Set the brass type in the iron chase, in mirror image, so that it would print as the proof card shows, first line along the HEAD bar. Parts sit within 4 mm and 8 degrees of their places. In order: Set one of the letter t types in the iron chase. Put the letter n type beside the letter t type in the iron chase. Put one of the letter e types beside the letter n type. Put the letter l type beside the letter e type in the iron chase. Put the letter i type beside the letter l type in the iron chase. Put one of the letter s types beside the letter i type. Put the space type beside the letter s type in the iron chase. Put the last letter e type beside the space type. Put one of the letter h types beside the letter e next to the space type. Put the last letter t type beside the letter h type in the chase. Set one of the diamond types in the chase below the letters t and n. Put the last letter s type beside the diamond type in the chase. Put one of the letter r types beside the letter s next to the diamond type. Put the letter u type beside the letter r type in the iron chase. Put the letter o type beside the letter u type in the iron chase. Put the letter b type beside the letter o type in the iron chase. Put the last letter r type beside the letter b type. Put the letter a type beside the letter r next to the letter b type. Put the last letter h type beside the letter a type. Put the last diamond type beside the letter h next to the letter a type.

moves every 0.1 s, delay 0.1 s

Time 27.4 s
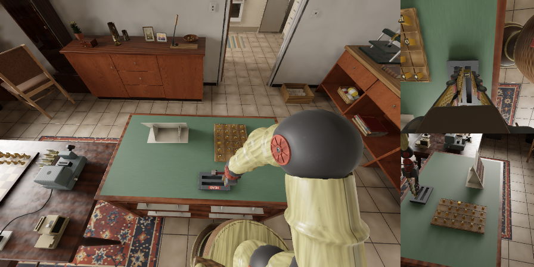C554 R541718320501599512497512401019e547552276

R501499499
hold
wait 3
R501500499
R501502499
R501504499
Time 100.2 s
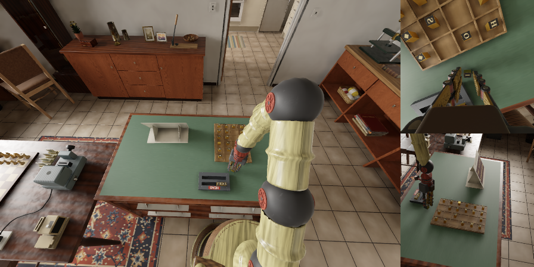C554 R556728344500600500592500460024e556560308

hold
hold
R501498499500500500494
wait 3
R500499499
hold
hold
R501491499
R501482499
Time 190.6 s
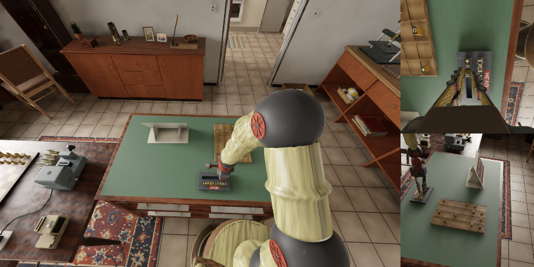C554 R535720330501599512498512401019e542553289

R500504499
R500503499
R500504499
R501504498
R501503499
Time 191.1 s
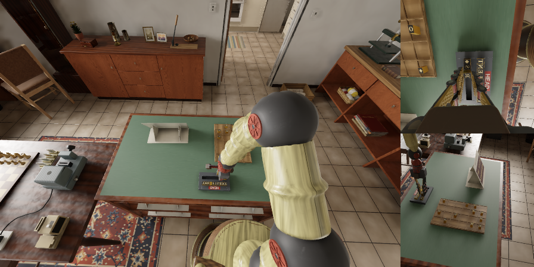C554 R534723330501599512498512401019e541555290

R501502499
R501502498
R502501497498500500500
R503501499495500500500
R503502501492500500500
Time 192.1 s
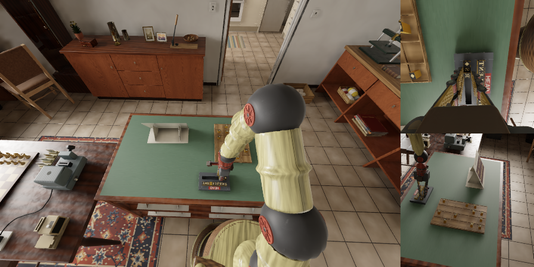C554 R535726330500600500498500400019e542557298

R500499499499500500510
R500499499499500500507
hold
hold
hold
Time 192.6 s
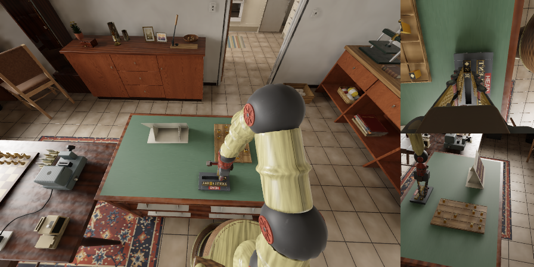C554 R535726330500600500498500400022e542558299

hold
hold
hold
R501491499501500500505
R501483502501499500500
R501479511500494500500
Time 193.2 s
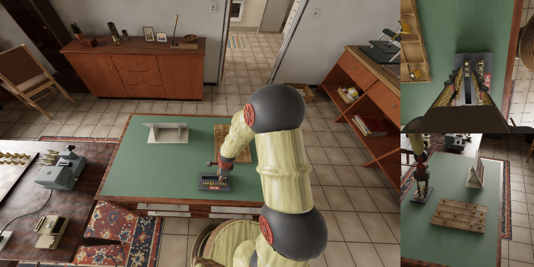C554 R535725330500600500498500400027e542557298

R502481524499488500500
R503488542500479500500
R504496555500472500500
R504500561500469500500
R504500562500468500500
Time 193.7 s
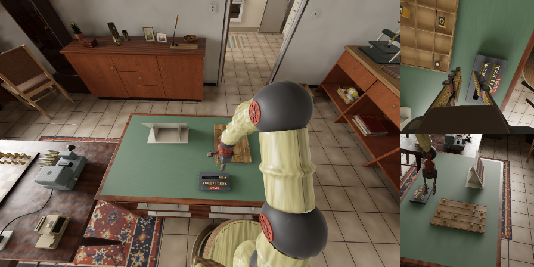C554 R536718351500600500533500406032e544559303

R504499562501468500500
R504499561501468500500
R504499561501468500500
R504499561501468500500
R504499562502468500500
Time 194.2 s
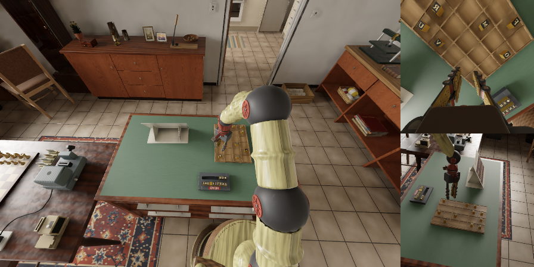C554 R537719385500600499581499441032e546573317

R504500562502468501500
R504500560501469501500
R504500555501471500500
R503502540502479500500
R502504523502487500500
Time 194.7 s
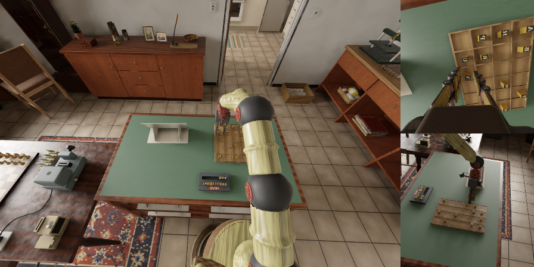C554 R539720416500600499600500493032e547594329

R501503509
hold
R500499498501500500500
hold
hold
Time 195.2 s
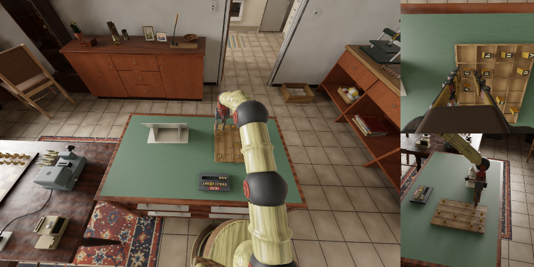C554 R539721421500600500600500501032e547596331

hold
R501504499
R501509498
R501511498
R500507499
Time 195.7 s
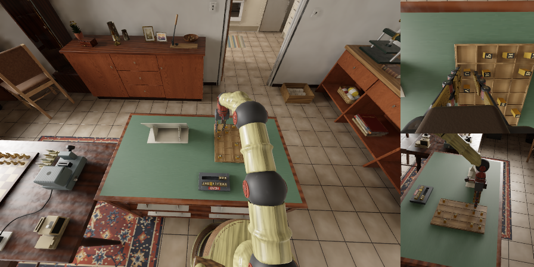C554 R539725420500600500600500501032e547599332

R500503499
hold
hold
R501498498501499500483
hold
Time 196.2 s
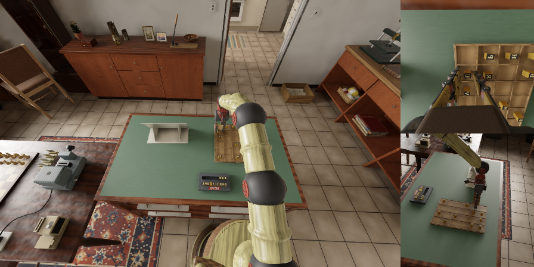C554 R539726421500600500600500501032e547600332

R501498498500500500500
hold
hold
hold
hold
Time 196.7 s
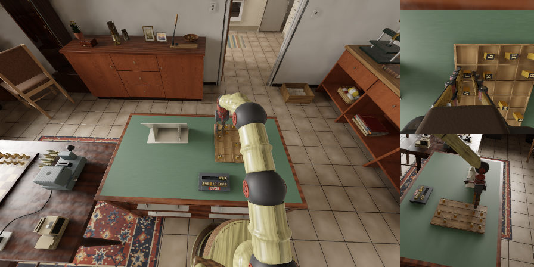C554 R539726420500600500600500502020e547599332

hold
R500498499500500500494
hold
hold
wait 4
R501490498
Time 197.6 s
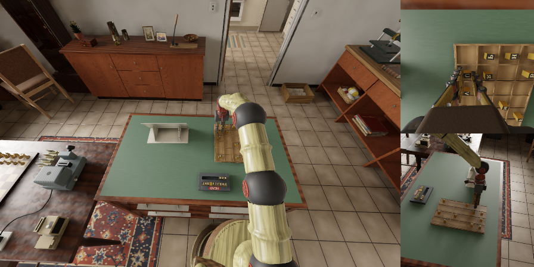C554 R539726421500600500600500502019e547600332

R501481498
R500473494500502501500
R500472486500506501500
R498479470500515501500
R496488453500523502500
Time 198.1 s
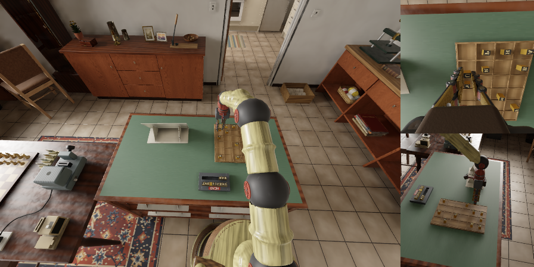C554 R539716416499600501600501495019e547587326

R494495441500528502500
R494497437500531502500
R494499436500532502500
R494499436500532502500
R495499436500532502500
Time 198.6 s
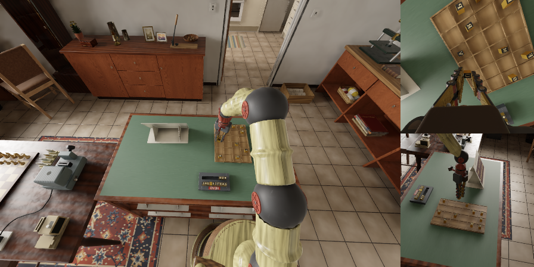C554 R536715385497600504582505443019e546567310

R495499436501532502500
R494499436501531502500
R494499436501531502500
R494499436501532501500
R495499438501531501500
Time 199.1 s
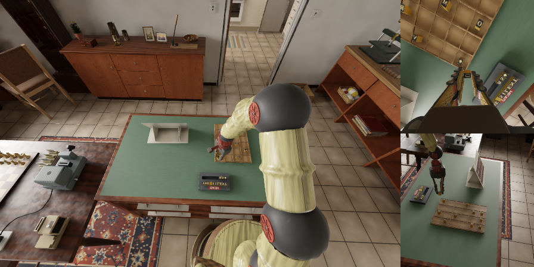C554 R533716352497599510535510407019e543554294

R495501446501527501500
R496503457501522501500
R498506475500513500500
R500507489
R501505497499502500500
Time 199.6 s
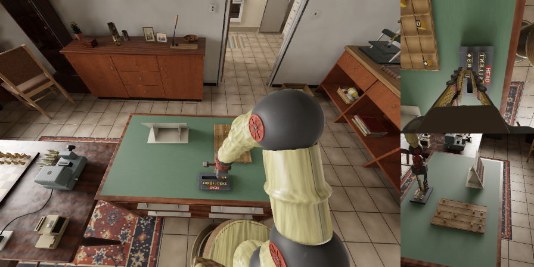C554 R531718331501599512498512401019e540552288

R501502499
hold
R501498498501500500500
hold
hold
